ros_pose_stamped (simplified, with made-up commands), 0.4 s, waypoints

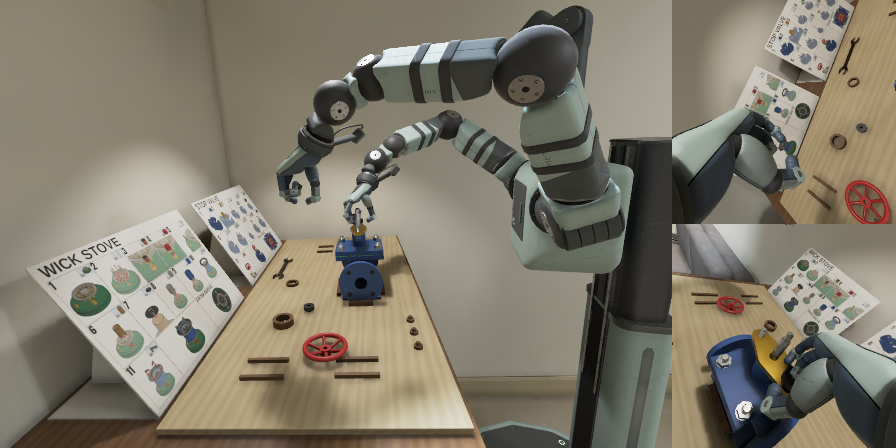R 511 12 188, -24 25 -94, 71 70 0, 19, tips 13 17 91, 14 61 91, 5 37 62, -8 34 55. L 556 293 299, -1 0 -100, -98 20 1, 11, tips 14 -22 91, 14 -57 92, 5 -36 62, -8 -34 55. Base. Camera 284 877 417, 32 -92 -24, -95 -31 -6
right_pose: {position: {x: 0.5110, y: 0.0117, z: 0.1883}, orientation: {x: -0.381, y: -0.908, z: -0.069, w: 0.160}}
right_gripper: {position: 0.0192}
right_thumb: {thumb_x: 0.0132, thumb_y: 0.0171, thumb_z: 0.0905}
right_index: {index_x: 0.0137, index_y: 0.0611, index_z: 0.0914}
right_middle: {middle_x: 0.0052, middle_y: 0.0367, middle_z: 0.0624}
right_ring: {ring_x: -0.0082, ring_y: 0.0338, ring_z: 0.0553}
left_pose: {position: {x: 0.5560, y: 0.2934, z: 0.2989}, orientation: {x: 0.634, y: -0.774, z: -0.002, w: 0.004}}
left_gripper: {position: 0.0114}
left_thumb: {thumb_x: 0.0139, thumb_y: -0.0225, thumb_z: 0.0906}
left_index: {index_x: 0.0143, index_y: -0.0566, index_z: 0.0916}
left_middle: {middle_x: 0.0050, middle_y: -0.0363, middle_z: 0.0622}
left_ring: {ring_x: -0.0081, ring_y: -0.0337, ring_z: 0.0550}
base: {forward: 0.0000, left: 0.0000, turn_left: 0.000}

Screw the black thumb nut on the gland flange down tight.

right_pose: {position: {x: 0.5353, y: -0.0066, z: 0.1860}, orientation: {x: -0.381, y: -0.908, z: -0.068, w: 0.161}}
right_gripper: {position: 0.0190}
right_thumb: {thumb_x: 0.0134, thumb_y: 0.0172, thumb_z: 0.0905}
right_index: {index_x: 0.0132, index_y: 0.0615, index_z: 0.0919}
right_middle: {middle_x: 0.0052, middle_y: 0.0369, middle_z: 0.0627}
right_ring: {ring_x: -0.0081, ring_y: 0.0338, ring_z: 0.0554}
left_pose: {position: {x: 0.5575, y: 0.2937, z: 0.2979}, orientation: {x: 0.634, y: -0.774, z: -0.002, w: 0.004}}
left_gripper: {position: 0.0115}
left_thumb: {thumb_x: 0.0139, thumb_y: -0.0218, thumb_z: 0.0908}
left_index: {index_x: 0.0138, index_y: -0.0564, index_z: 0.0913}
left_middle: {middle_x: 0.0050, middle_y: -0.0364, middle_z: 0.0623}
left_ring: {ring_x: -0.0081, ring_y: -0.0337, ring_z: 0.0551}
base: {forward: -0.0001, left: 0.0003, turn_left: 0.001}
